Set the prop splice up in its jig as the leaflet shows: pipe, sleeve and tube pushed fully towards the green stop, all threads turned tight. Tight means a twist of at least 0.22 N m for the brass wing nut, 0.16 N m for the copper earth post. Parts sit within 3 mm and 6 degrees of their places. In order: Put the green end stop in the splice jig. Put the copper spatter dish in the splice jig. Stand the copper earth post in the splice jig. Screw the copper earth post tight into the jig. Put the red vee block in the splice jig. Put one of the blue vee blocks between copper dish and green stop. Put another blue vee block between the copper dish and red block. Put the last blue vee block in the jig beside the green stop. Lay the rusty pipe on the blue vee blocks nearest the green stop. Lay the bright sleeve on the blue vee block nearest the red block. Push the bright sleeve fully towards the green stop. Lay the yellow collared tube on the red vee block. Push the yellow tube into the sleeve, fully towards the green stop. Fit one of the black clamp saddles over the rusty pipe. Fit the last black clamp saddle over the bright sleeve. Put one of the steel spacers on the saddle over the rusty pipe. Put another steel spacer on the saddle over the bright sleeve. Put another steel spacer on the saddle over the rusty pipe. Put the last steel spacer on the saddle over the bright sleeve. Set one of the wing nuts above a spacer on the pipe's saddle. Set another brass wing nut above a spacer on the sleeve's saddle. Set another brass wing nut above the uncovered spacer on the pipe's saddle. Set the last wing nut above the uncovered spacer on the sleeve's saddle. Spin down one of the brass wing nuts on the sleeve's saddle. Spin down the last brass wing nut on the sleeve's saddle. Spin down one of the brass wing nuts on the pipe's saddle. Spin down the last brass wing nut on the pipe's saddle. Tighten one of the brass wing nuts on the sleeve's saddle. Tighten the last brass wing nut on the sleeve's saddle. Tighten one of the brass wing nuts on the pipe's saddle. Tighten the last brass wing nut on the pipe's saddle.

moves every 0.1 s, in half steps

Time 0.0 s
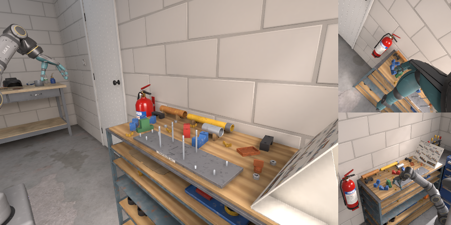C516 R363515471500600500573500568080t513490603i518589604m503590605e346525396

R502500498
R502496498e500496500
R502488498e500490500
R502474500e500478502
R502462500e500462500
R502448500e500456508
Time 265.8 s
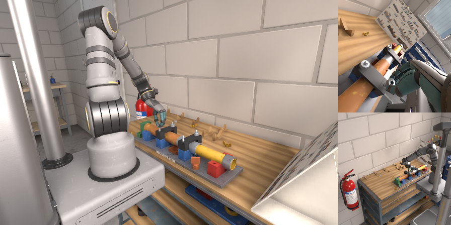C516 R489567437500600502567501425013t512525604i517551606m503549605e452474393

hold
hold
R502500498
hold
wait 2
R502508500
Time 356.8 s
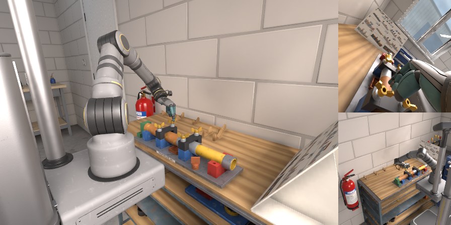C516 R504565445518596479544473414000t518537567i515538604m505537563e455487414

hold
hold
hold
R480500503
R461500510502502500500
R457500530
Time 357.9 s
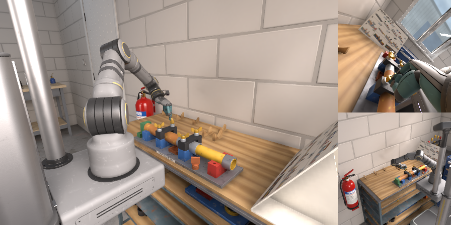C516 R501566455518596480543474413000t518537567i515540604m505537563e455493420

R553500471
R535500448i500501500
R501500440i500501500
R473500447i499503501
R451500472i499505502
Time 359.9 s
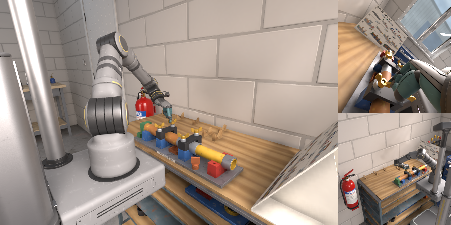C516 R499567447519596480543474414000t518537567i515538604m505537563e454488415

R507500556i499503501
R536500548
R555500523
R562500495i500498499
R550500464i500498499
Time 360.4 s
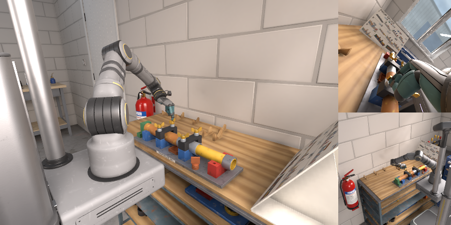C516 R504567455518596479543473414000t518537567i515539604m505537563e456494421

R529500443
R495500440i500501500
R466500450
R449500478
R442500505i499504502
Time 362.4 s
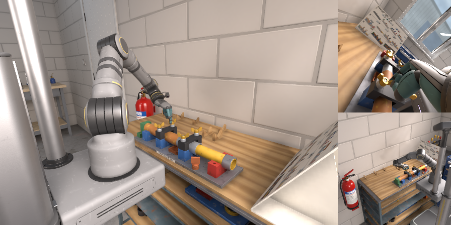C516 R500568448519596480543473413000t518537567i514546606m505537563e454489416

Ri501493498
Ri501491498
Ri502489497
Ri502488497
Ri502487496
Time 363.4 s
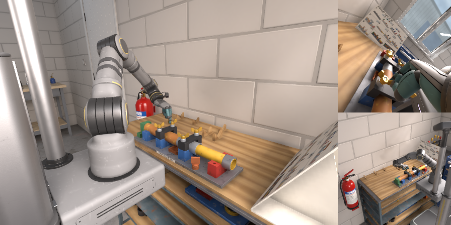C516 R499568448518596479543473414000t518537567i514542605m505537562e453489416

R499464480i502490496
R471458481
R445468481
R431488481i499504502
R443512485i498506503
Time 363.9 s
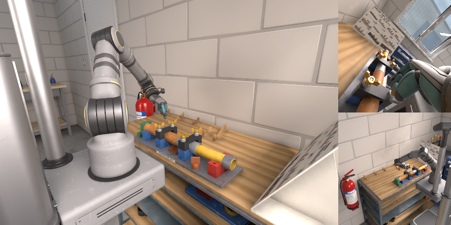C516 R493561444519596480543474414000t518537567i516533602m505537562e452483410

R464526490i498506502
R486528495i499503501
hold
R502508500
hold
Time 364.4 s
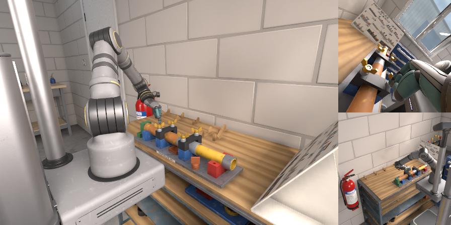C516 R488566443518596480543474414000t518537567i515539604m505537562e450484410

hold
hold
R521500487
R537500474
R536502454
R517500443500498500500
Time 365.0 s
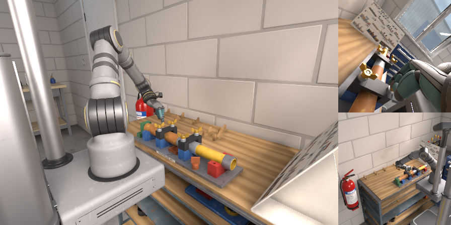C516 R492566440518596480543474413000t518537567i515537604m505537562e451483409

R485500443i500501501
R460498456
R447500485i499503501
R445500515
R462500542
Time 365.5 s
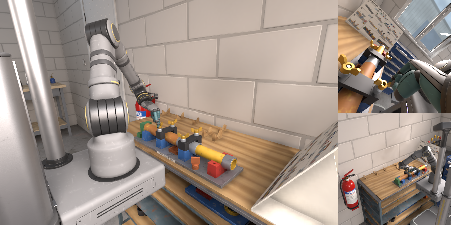C516 R486566433519596480543474414000t518537567i514541605m505537562e450479404

R487500555i500501500
R519500553
R544500540i500499500
R560500511
R561500483i500498499
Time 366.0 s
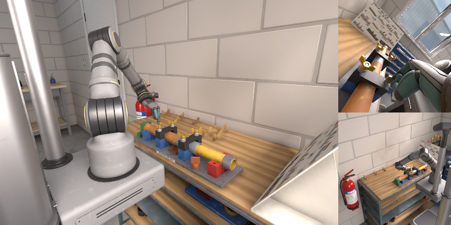C516 R488566442518596479543473414000t518537567i514543605m505537562e450484410

R542502454500500500500i500498499
R517500441i500498499
R483500443i500501501
R458498460
R444500491i500501501
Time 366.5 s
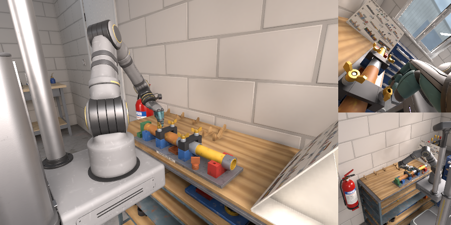C516 R490566433519596480543473414000t518537567i515538604m505537562e451480405

R445500519i499503501
R466500544
R491500558
R524500551
R548500536i500497499
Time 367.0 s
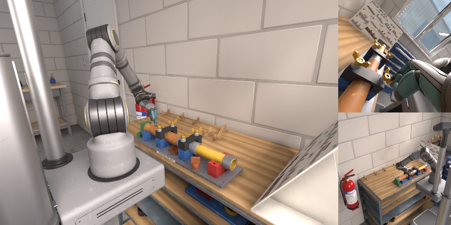C516 R484566440519596479543473414000t518537567i514544606m505537562e449483409

R560500507
R559500479
R538502452i500498499
R511500438i500499500
R479500445
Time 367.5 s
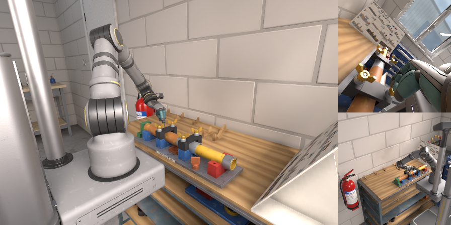C516 R493567436518596480543473414000t518537567i515536603m505537562e452482407

R454498464
R444500495i499504501
R447500523i499504501
R470500547i499503501
R495500558i499503501
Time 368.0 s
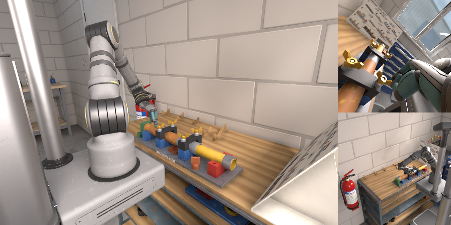C516 R484567434519596479543473414000t518537567i514542605m505537562e449481406

R528500549i500502500
R553502533i500498499
R562500503i501496498
R559500475i500497499
R534500450
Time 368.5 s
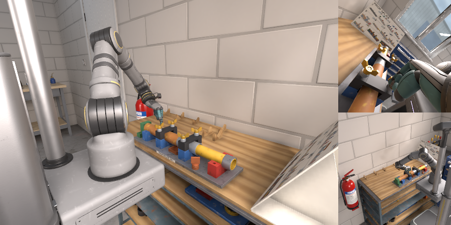C516 R491567441518596479543473414000t518537567i515538604m505537562e451484410

R505500438i500501500
R473500447i499503501
R451500468i499504501
R444500499
R451500528i500502500
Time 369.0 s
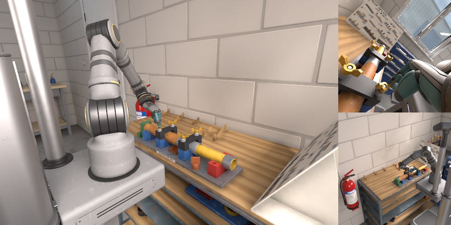C516 R487567432519596480543473414000t518537567i515539604m505537562e450480404

R474502549i500502501
R501502556i499503501
R530502543
R547502524i500499500
R552502500i500497499
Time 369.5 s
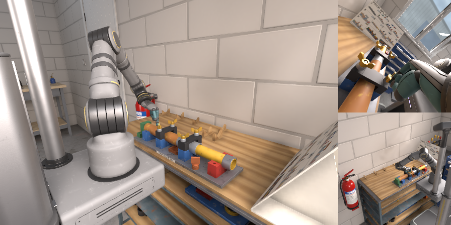C516 R486567441518596479543473414000t518537567i514542605m505537562e450484410

R547502480i500498499
R534502468i500501500
R520500461
R511500471i498508503
Ri498510504
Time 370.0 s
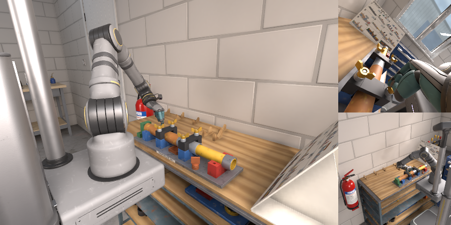C516 R491568437519596480544473414000t518537567i516531600m505537562e451482408

Ri498512505
Ri497514505
Ri497515505
R506500490i497517506
hold
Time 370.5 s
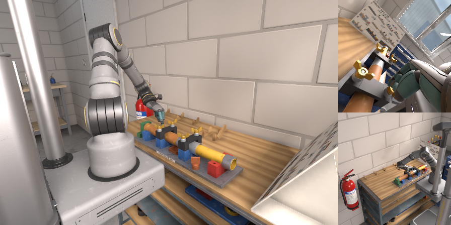C516 R491567437519596480544473414000t518537567i516531600m505537562e451482408

Ri497516506
Ri497515506
R508500494
R508502504i497514506
R510494510
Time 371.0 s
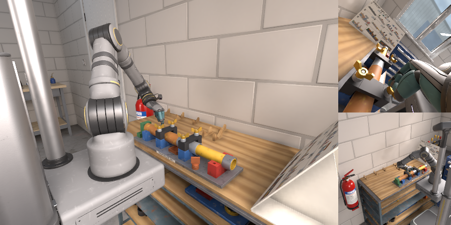C516 R491567437519596480544473414000t518537567i516532600m505537562e451482408

R509478512i498512504
R508464508i498510503
R504458504i499508502
R502468502i500499500
R502482500i501495499
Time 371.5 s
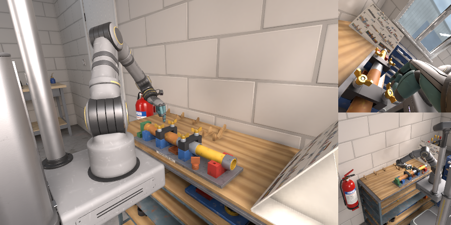C516 R493562439518596480543473414000t518537567i514546606m505537562e452481407

hold
hold
Ri500499500
Ri500499500
hold
Rt500500505i499505501m500500502
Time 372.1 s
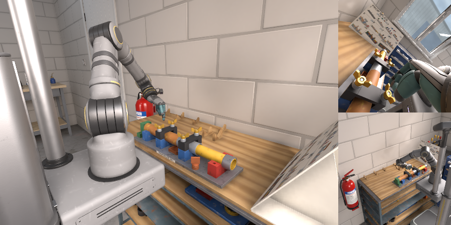C516 R493561439519596479543473414000t518537568i514541605m505537563e452481407

Rt498494523i499521504m500502516
Rt496475536i500534503m499520535
Rt496459531i502540499m498539538
Rt497458515i504530496m499550526
Ri504517496m500535510
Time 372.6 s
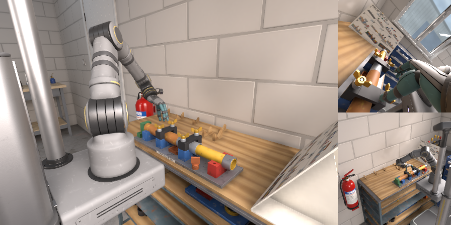C516 R493561439519596479543473414071t514498605i516585606m503578606e452481407

Rt499487497m500520501
Rm500507499
hold
hold
hold
hold
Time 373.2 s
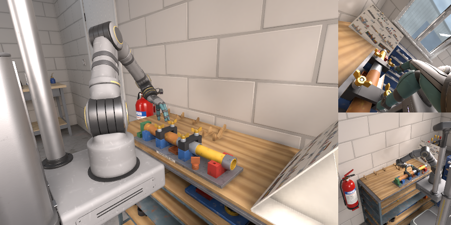C516 R493561439519596479543473414080t513490603i518586605m503590605e452481407

B498505500
B494515500
B488527500
B484538499
B480547499
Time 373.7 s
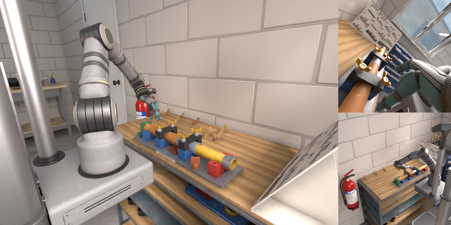C516 R481561444518596480543473414080t513490603i518587605m503590605e443481411

B477554499
B475559499
R500498500 B473563499
B473564499
B473563499
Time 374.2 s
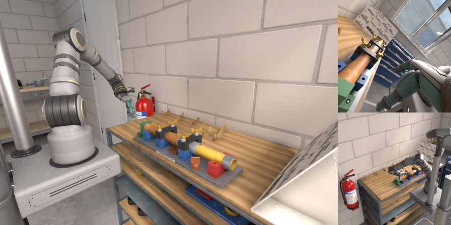C516 R451561459519596479543473414080t513490603i518587605m503590605e413481425

B475560499
B476555500
B480548500
B484538499
B488528499
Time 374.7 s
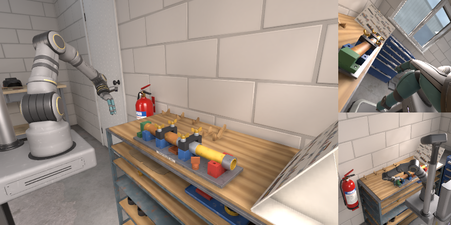C516 R427561470519596479543473414080t513490603i518587605m503590605e388481437

B493516500
hold
hold
hold
hold
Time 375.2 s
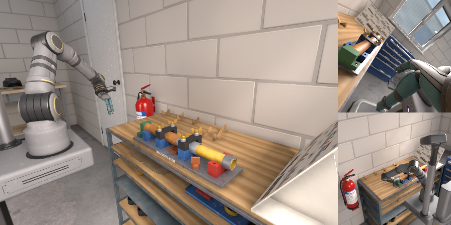C516 R425561471518596479543473414080t513490603i518588605m503590605e384481439

hold
hold
hold
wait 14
R520500495500490502500t500504501i500499500m500498500
R541500490500480504500t500512501i500493500m500493500
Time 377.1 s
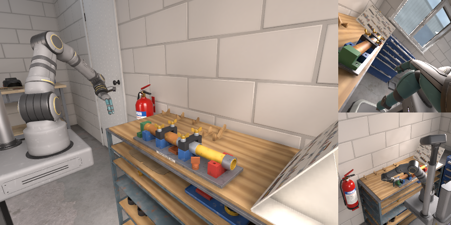C516 R426561471519596480545473415080t513491603i518586605m503589605e384481439

R573498483502462506500t500517501i500488500m500488500
R597498479502448506500t500515501m500488500
R617498476502438508500t500513500i500490499m500488500
R627498474502432508500t500513500i500488500m500488500
R631500472502430510500t500512500i500487500m500488500
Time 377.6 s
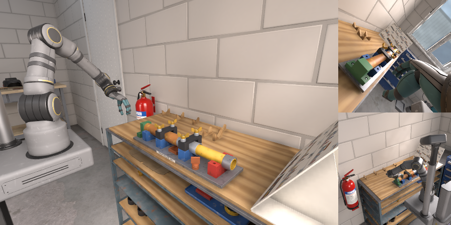C516 R447561467519597488575477438043t513513604i518568605m503570605e388476431

R631500472502428510500t500505500i500489500m500488500
R631500472502428510500t500502500i500495500m500495500
R631498472504428508500t500502500i500497500m500495500
R631498472504428508500t500503500i500498500m500499500
R630498470504430508500t501517496i500489498m500494499
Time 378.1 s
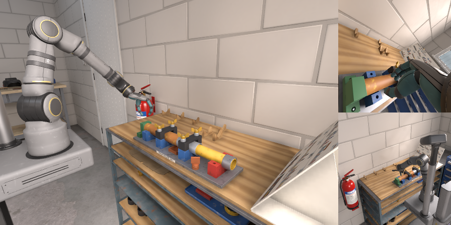C516 R473561462515599498597485482028t513519604i518559605m503561605e395472420

R620500468502434508500t500502500i500499500m500499500
R610500467502438508500t501513496i500492498m500494498
R596500467502446506500t500493501i500505501m500501500
R580498466502454504500m500501501
R568496465500462502500t499491502
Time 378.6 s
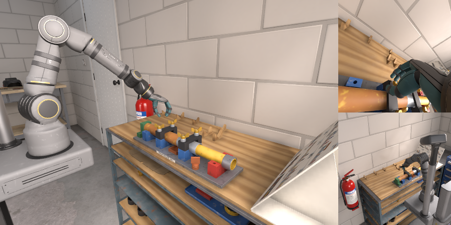C516 R493562455509600503597491522023t513522604i518558605m503559605e405473418

R558496467500466502500
R556498467500466502500
R554500463500464502500e561514431
R558498453498460502500e562520423
R559498449498458504500e562528421
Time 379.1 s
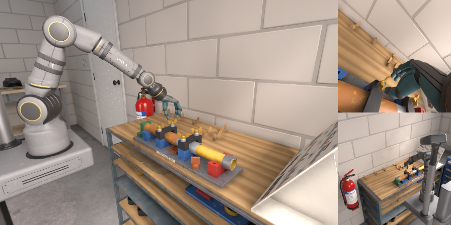C516 R504562448506600503589493546027t512519604i518559605m503559606e417475406

R567500437498450504500e570542409
R578500424496442504500e579560402
R586500410496434504500
R591500402494430504500
R578510412496438504500
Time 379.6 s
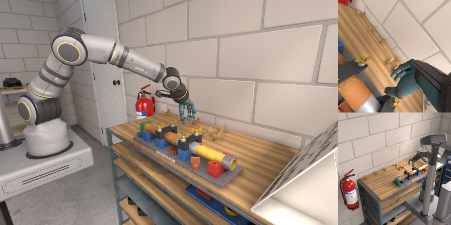C516 R518561433502600502565498576027t512519604i518559605m503559606e433488387

R559524431496452504500
R536534456498472502500
R517538479498486500500t500501500i500499500m500498500
R506530494t500502500m500499500
R500518500t501514497i500492498m500495498
